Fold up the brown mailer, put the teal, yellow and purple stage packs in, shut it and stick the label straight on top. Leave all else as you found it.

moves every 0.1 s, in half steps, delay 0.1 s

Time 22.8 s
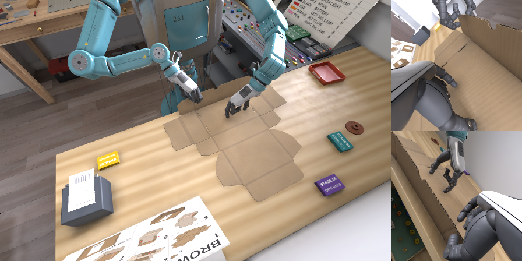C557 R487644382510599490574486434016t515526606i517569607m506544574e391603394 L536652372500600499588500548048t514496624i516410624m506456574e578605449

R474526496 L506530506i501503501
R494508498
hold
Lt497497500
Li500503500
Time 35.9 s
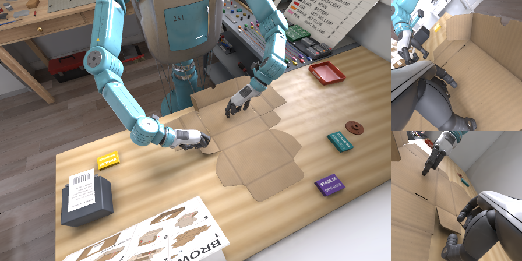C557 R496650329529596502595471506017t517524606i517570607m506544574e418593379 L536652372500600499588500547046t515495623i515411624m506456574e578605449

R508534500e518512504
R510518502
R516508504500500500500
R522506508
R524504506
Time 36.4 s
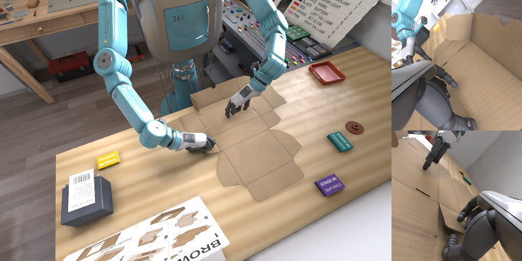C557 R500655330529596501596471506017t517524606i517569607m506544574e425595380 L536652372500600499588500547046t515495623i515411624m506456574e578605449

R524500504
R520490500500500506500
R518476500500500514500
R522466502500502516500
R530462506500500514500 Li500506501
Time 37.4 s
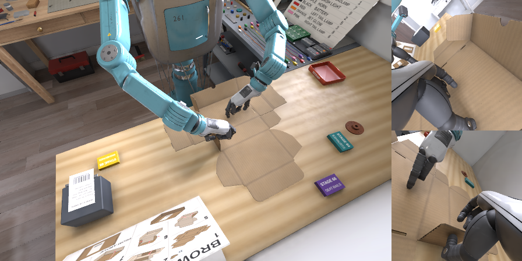C557 R517643335517599501598483506018t517523607i517570607m506544574e432588376 L536652372500600499588500547046t514495623i515411624m506456574e578605449

R556518522
R548530520t500501500
R538538516
R528540510
R520538506t500501500
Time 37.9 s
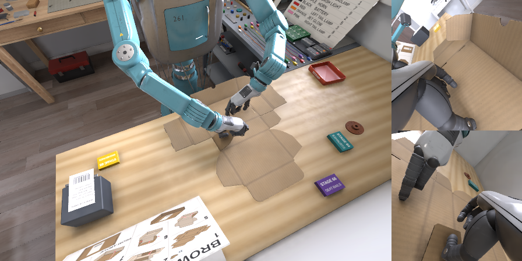C557 R529650341517599501598483506017t517524606i517570607m506544574e445590380 L536652372500600500588500547046t514495623i515411624m506456574e578605449

R512530504
R506522502 Li501505501
R502514498
R502512498
R498496496 Li501505500
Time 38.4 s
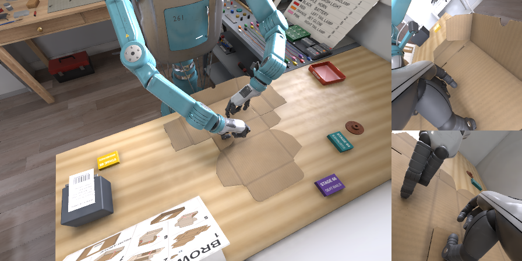C557 R531653342517599501598483506017t517525605i517570607m506544574e448592381 L536652372500600499588500547046t514495623i515411624m506456574e578605449

R490478494t500500502
R480462488 Li501505500
R472456484t500499501
R466456480
R464458480e458474482
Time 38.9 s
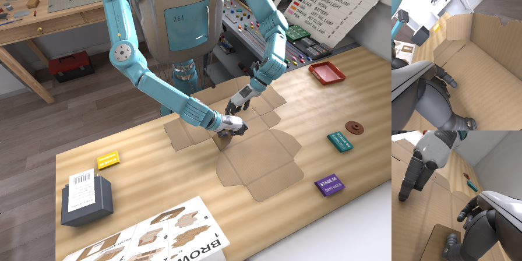C557 R526645340517599501598483506017t517525607i517570607m506544574e441589378 L536652372500600500588500547046t515495623i515411624m506456574e578605449

R466456482t500500499
R464456484
R438468494
R408482504
R392490508
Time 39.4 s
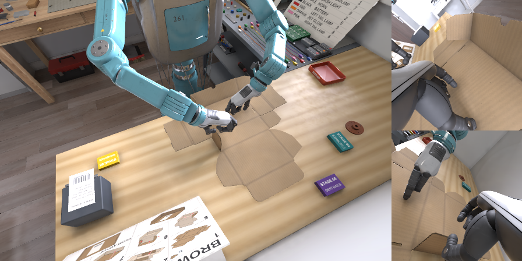C557 R512634337517599500598483506017t517525606i517570607m506544574e427583374 L536652372500600500588500547046t515495623i515411624m506456574e578605449

R390494508e394490514
R392508510
R394526510
R402546510
R410562510
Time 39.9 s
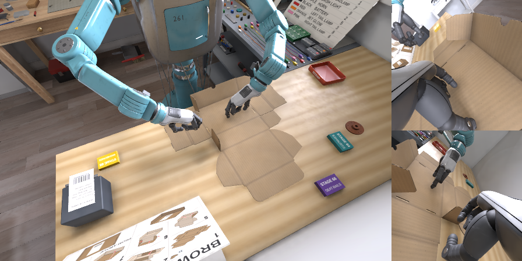C557 R481638340517598500598483505017t517525606i517570607m506544574e396584381 L536652372500600500588500547046t515495623i515411624m506456574e578605449

R428578508
R446584504
R472556502
hold
R500504496 Li500506501
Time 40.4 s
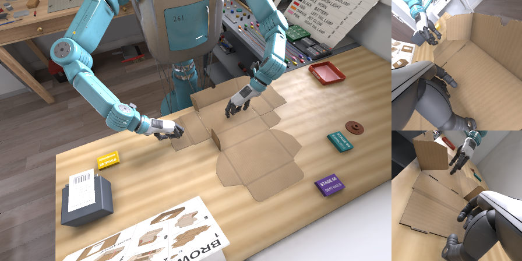C557 R469652342518598501598482506017t517525606i517570607m506544574e390589386 L536652372500600500588500547046t515495623i515411624m506456574e578605449

hold
R502502498
R502504498e500494496
R502514498 Li501505501
R502524498
R504524500
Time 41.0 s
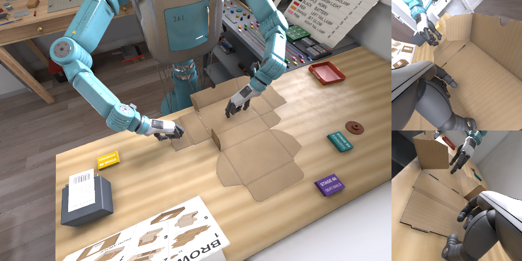C557 R469654342517599501598483506017t517525606i517570607m506544574e391590386 L536652372500600499588500547046t515495623i515411624m506456574e578605449

R504516498
R506508498
R508506502 Li501505500
R510506502
R510504502
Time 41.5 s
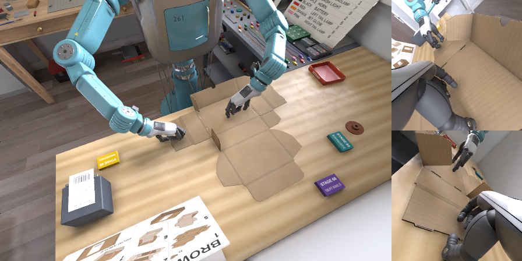C557 R470656342517599501598483505017t517524606i517570607m506544574e392590385 L536652372500600499588500547046t515495623i515411624m506456574e578605449

R510500502t500500501
R508494502
R510482504t501501500
R512470504
R518462506
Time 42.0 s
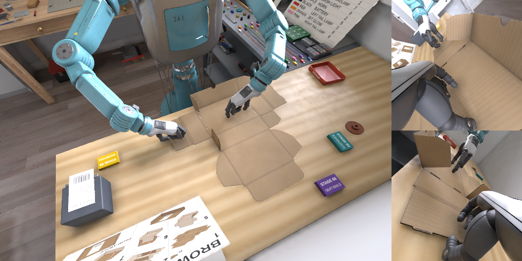C557 R471654342517599501598483506019t516522608i517570607m506544574e392589385 L536652372500600499588500547046t515495623i515411624m506456574e578605449

R526458510t502503498
R532460514t502504497
R538466516t502505497
R538476516
R532486514t502505499e508490492
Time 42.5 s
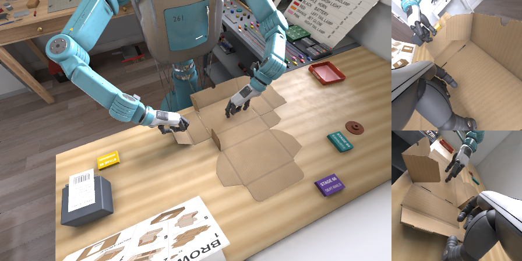C557 R476642345517599500598483506019t516523605i517570607m506544574e391585384 L536652372500600499588500547046t515495623i515411624m506456574e578605449

R514490506 Li500504500
R494494494t502503501
R468516482t500500501
R450542474t499498501
R456562476t499497501
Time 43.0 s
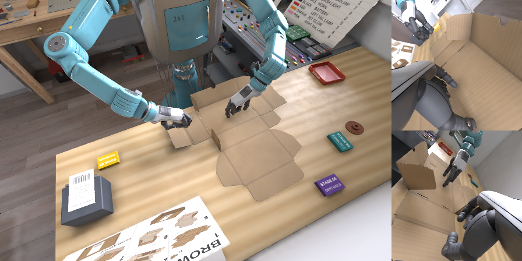C557 R474642344517599501598483506015t518527605i517570607m506544574e390585384 L536652372500600500588500547046t514494623i515410624m506456574e578605449

R470566484t499498501
R486546492 Li501505501
hold
hold
hold
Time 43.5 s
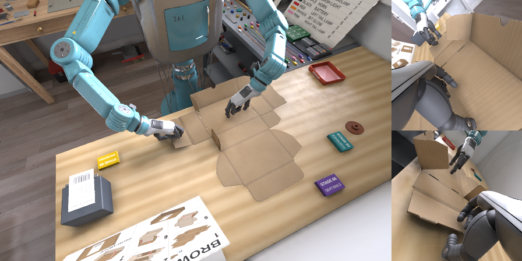C557 R469653342517598501598483506017t517525606i517570607m506544574e391589386 L536652372500600499588500547046t515494623i515411624m506456574e578605449

R504510498
R508518500
R516516504
R522506506
R526496508e508492492
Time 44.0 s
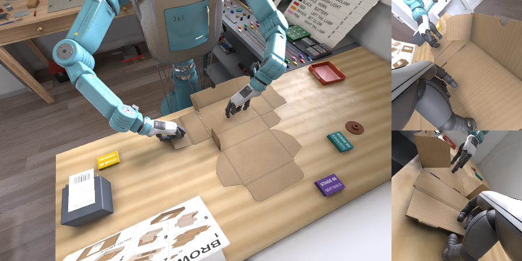C557 R471655343517598501598483506017t517524607i517569607m506544574e392590385 L536652372500600499588500547046t515495623i515411624m506456574e578605449

R530484508
R530460508
R530436510
R532426512
R538426514
